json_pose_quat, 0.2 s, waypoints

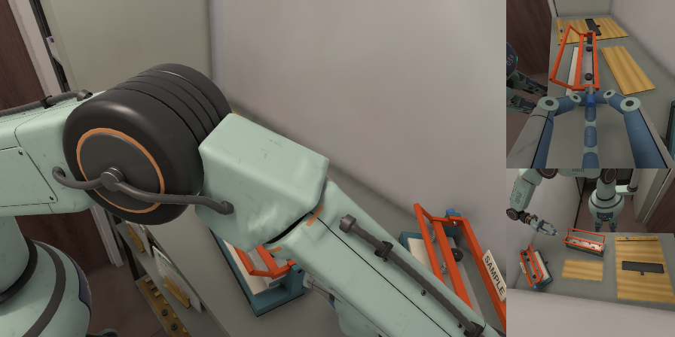R 384 -340 158, 20 83 -52, 80 -44 -39, 13, tips 0 -15 146, 13 7 146, -12 7 146. Base. Camera 97 -504 614, 50 59 -63, 77 -63 3
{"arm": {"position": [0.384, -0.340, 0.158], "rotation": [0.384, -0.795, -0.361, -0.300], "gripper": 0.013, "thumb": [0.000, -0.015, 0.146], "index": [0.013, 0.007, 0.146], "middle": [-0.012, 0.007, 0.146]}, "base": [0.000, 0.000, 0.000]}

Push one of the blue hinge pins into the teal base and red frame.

{"arm": {"position": [0.385, -0.342, 0.117], "rotation": [0.424, -0.776, -0.343, -0.317], "gripper": 0.000, "thumb": [0.000, -0.006, 0.142], "index": [0.001, 0.000, 0.140], "middle": [-0.002, 0.001, 0.141]}}
